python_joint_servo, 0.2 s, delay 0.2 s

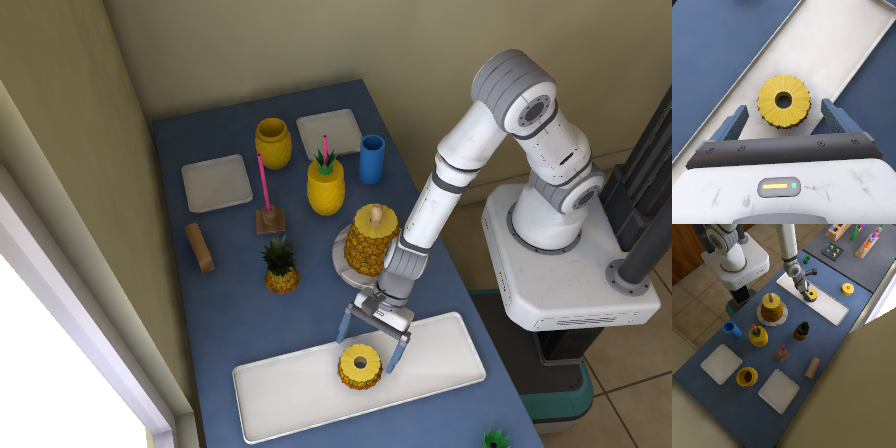R joints -24 30 132 132 21 22, 487 257 50, 35 45 -82, 79 -61 1, 106. Torso joints 479. Camera 583 747 1162, -4 -59 -81, -100 7 0
arm.servo_j([-0.424, 0.530, 2.305, 2.297, 0.362, 0.391])
arm.gripper.move(0.106)
torso.move(0.479)

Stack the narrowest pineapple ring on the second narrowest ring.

arm.servo_j([-0.447, 0.603, 2.252, 2.370, 0.370, 0.338])
